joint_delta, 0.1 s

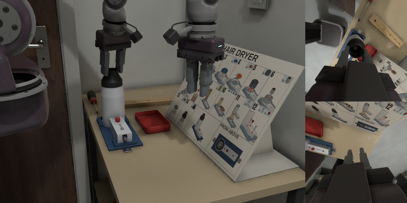R joints 4 25 20 95 0 39 -18, 462 -220 202, 1 0 -100, 24 -97 0, 24. L joints -21 19 28 99 -18 39 129, 404 102 190, 0 21 -98, 100 7 1, 41. Torso joints 739. Base. Camera -19 -718 429, 54 77 -35, 82 -57 0

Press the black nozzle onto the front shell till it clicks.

R500500498498500504500500 L503507505499503489496490 T498 B500500500
